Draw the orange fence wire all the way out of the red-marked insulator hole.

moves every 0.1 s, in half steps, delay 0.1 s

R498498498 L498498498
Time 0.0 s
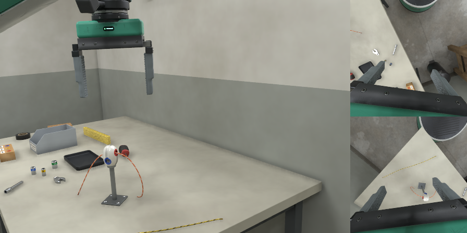C513 R471522397499600499400499499110e508462311 L357523461500600500400500499110e276482415

R498500502500498500500
R497504505500494500493
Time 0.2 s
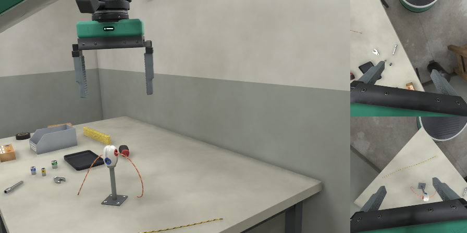C513 R472522397499600499400499499110e508462311 L357523461500600500400500499110e276482415

R495510515500486500500
R494518527500476500494
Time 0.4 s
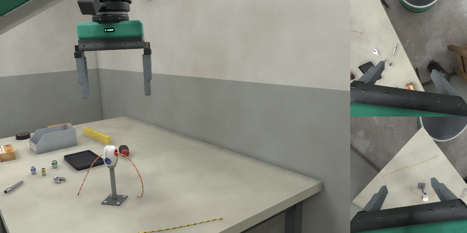C513 R471523398499600499400499496103e509463312 L357523460500600500400500499110e276482415

R492524537500468500500
R491526541500466498493
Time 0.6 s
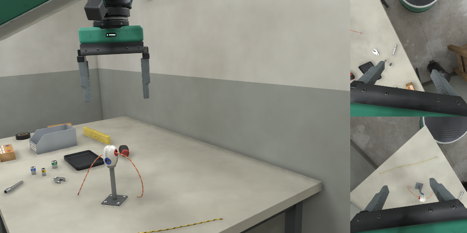C513 R471525402499600499401499486097e510465316 L357523461500600500400500499110e276482415

R491528543502464498500
R490528545502464500494
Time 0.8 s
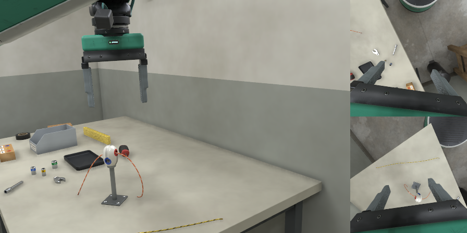C513 R470528407500600499404500473090e510465322 L357523461500600500400500499110e276482415

R490528545502464500500
R490528545502464500494
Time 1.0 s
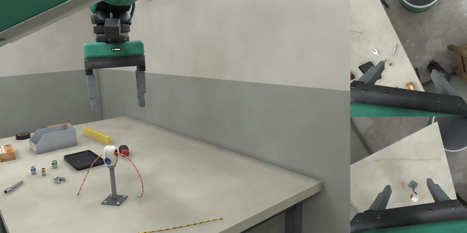C513 R469532412500600499408499461084e510465327 L357523461500600500400500499110e276481415

R491528543500462500500
R492528543500464500493
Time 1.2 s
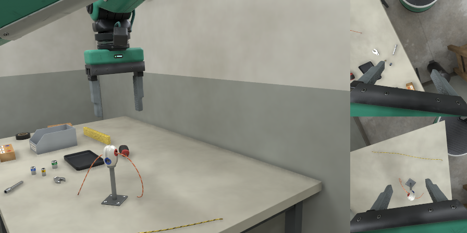C513 R469535417500600499414499449078e508464333 L357523461500600500400500499110e276481415

R490530545502464498500
R490530545502464500493
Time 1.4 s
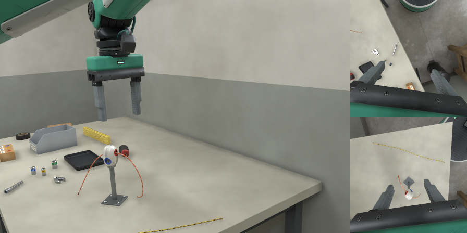C513 R468539421500600499422499438071e507462338 L357523461500600500400500499110e276481415

R490534545502464500500
R491538543502464500494
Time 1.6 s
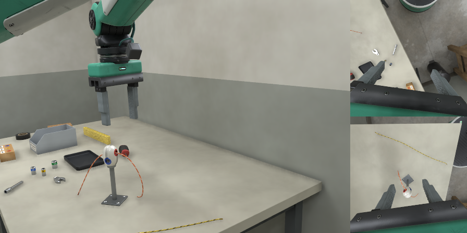C513 R467542427500600499431499427064e505461344 L357523461500600500400500499110e276481415

R491542539502466500500
R492546537502468500497
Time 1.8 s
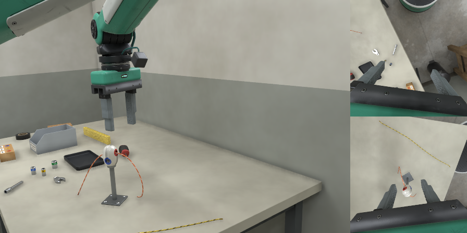C513 R466547431500600499442499419058e503461350 L357523461500600500400500499110e276481415

R494542527502474498500
R496532518502484498500
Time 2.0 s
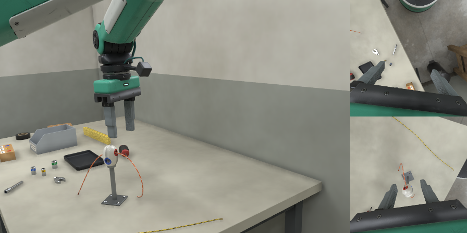C513 R466552435500600499451499413055e501462355 L357523461500600500400500499110e276481415

R496516507502492500500
hold
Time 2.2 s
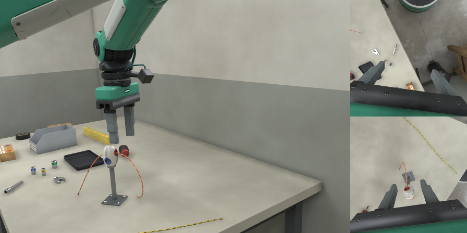C513 R466555437500600500456500410055e500463358 L357523461500600500400500499110e276481415

hold
R498496498500500500500
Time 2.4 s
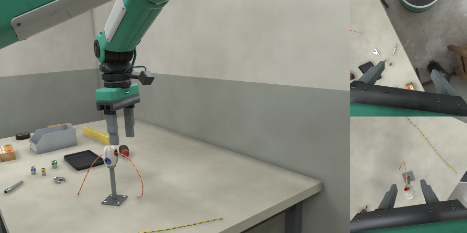C513 R466556437500600500456500410055e500463359 L357523461500600500400500499110e276481415

hold
R498500498500500500497
R498506498
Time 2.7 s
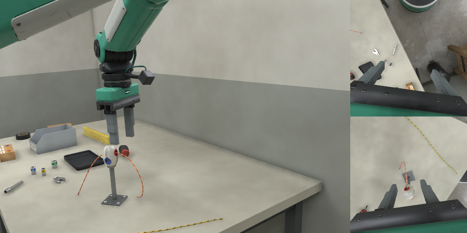C513 R466556437500600500456500410055e500463359 L357523461500600500400500499110e276481415

R498516498500502500491
R498530500
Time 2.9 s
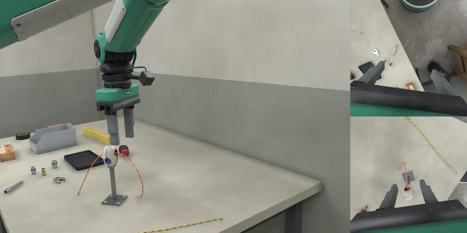C513 R466556437500600500456500410052e500464359 L357523461500600500400500499110e276481415

R500542502500502500491
R500548500
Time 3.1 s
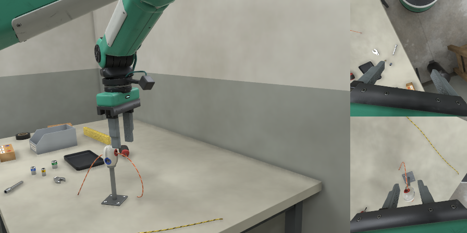C513 R465560437500600500456500410043e500464360 L357523460500600500400500499110e276481415

R498546500500502498497
R498534500
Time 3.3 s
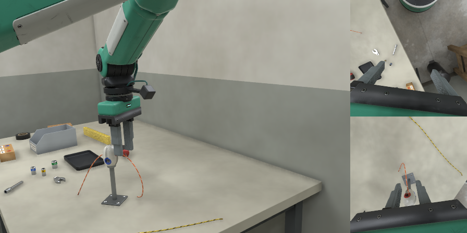C513 R466565438500600499455499411034e500466362 L357523461500600500400500499110e276481415

R498520500
R498508498502500500500
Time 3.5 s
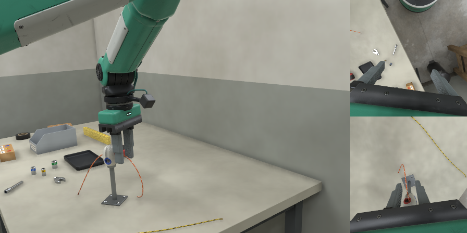C513 R466569438500600499454500411031e499467365 L357523461500600500400500499110e276481415

hold
hold
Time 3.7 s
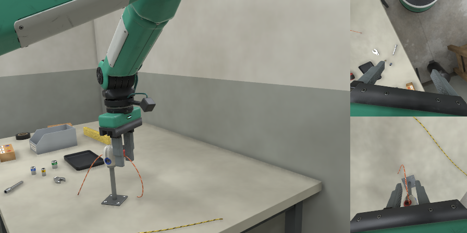C513 R466571438500600500454500411031e499468365 L357523461500600500400500499110e276481415

R498496498500500500469
hold
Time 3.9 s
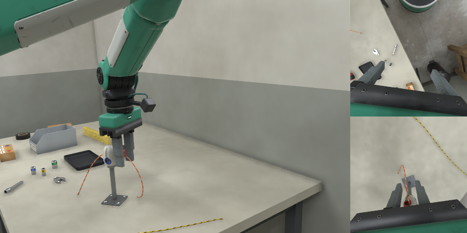C513 R466571438500600500454500411031e499468365 L357523460500600500400500499110e276481415

hold
hold
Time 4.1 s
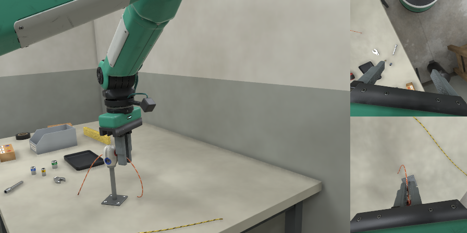C513 R466571438500600500454500411002e499468365 L357523461500600500400500499110e276481415

hold
hold
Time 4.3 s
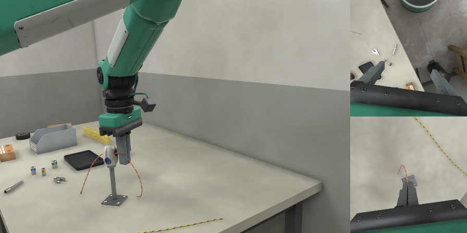C513 R466571438500600500454500411001e499468365 L357523461500600500400500499110e276481415

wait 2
R497496497
R497494497
hold
